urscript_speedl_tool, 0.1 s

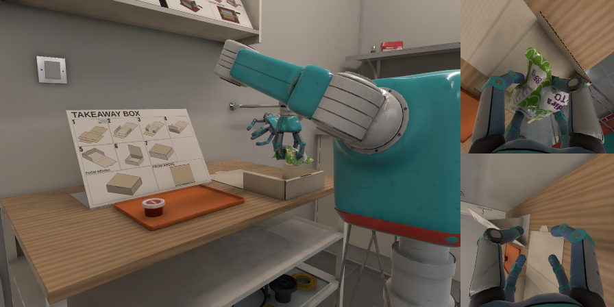R 102 128 1285, -86 49 -14, 51 82 -27, 60, tips 0 -37 123, 36 0 123, 0 36 123, -37 0 123. L 190 160 984, 0 100 0, 73 0 68, 38, tips 0 29 123, 35 0 123, 0 -22 123, -42 0 123. Base. Camera 275, 0 16 99, 100 0 0

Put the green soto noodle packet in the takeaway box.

speedl(in_tool([0.000, 0.000, 0.000, 0.00, 0.00, 0.00]), a=5) # right
rq_move(133) # right
set_thumb([0.000, 0.000, 0.000]) # right
set_index([0.000, 0.000, 0.000]) # right
set_middle([0.000, 0.000, 0.000]) # right
set_ring([0.000, 0.000, 0.000]) # right
speedl(in_tool([-0.007, 0.035, 0.150, 0.00, 0.00, 0.00]), a=5) # left
rq_move(186) # left
set_thumb([0.000, 0.000, 0.000]) # left
set_index([0.000, 0.000, 0.000]) # left
set_middle([0.000, 0.000, 0.000]) # left
set_ring([0.000, 0.000, 0.000]) # left
set_base([0.000, 0.000, 0.00])
